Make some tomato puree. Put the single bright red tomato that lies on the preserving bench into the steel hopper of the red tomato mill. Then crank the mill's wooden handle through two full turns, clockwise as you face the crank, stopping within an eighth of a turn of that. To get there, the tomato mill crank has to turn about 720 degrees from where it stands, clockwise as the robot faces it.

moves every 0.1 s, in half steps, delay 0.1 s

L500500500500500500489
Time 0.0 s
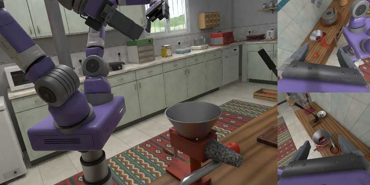C516 R498497379577563506510497401094e385458408 L519487479486560421424544547094e453453528

L506510495501496502500
L514524486501490504500
L525544476501482507500
L535562467502474509500
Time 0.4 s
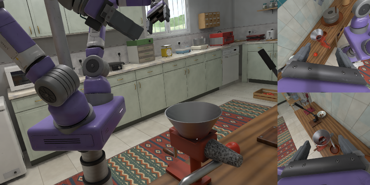C516 R498497379577563506510497401094e385458408 L522491477489560421420542543083e453453528

L544576462503470510500
L547582463505468512500
L547586463505466512500
L545588464506466510500
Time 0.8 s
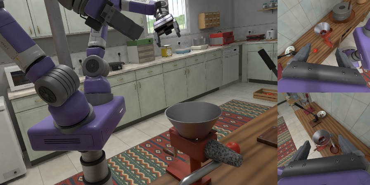C516 R498497379577563506510497401094e385458408 L531508469501562422409533525083e458454527

L543588464506466510500
L543588464505466512500
L543588464503466510500
L541590465503466510500
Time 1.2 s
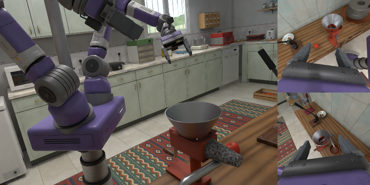C516 R498497379577563506510497401094e385458408 L541528461515566426403524502083e466456525

L538588465505466512500
L537588463506466510500
L534588463505464509500
L534588463503464510500
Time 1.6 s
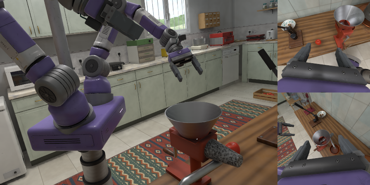C516 R498497379577563506510497401094e385458408 L549547453527570434404516478083e479460520

L533586464503466510500
L531584463503466510500
L529584463503466510500
L529582463503466510500
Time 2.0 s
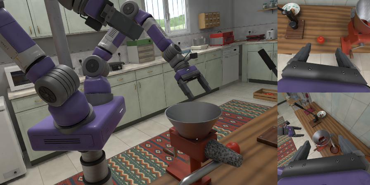C516 R498497379577563506510497401094e385458408 L556567444537574444412509454083e493469515

L528578465503466510500
L530576464503466510500
L529574463503466510500
L526572462502466509500
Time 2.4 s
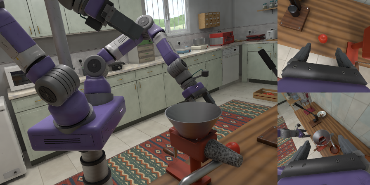C516 R499497379577563506510497401094e385458408 L562584436543579457426504433083e509488515

L526570465502466509500
L525564468502468509500
L519550473502474509500
L513536481502482506500
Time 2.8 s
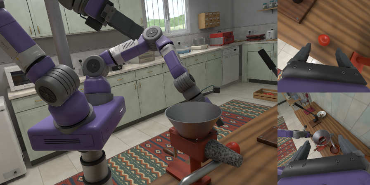C516 R499497379577563506510497401094e385458408 L567599429546583469444501417083e517503503

L508520491501490502500
L503506497500496500500
hold
hold
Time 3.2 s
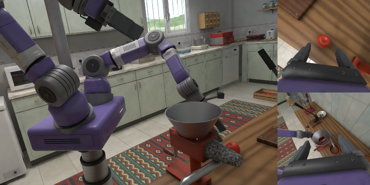C516 R498497379577563506510497401094e385458408 L568603427546585473450500414083e518507498

L502502499
L507512496
L513526491500500500494
L520538486
L525544484
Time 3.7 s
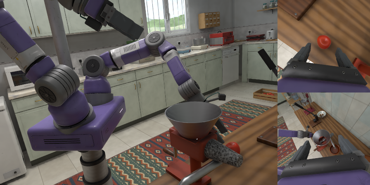C516 R498497379577563506510497401094e385458408 L570606426546585473450500414083e519510496

L525548484
L527546485
L521538487500500500494
L515528490
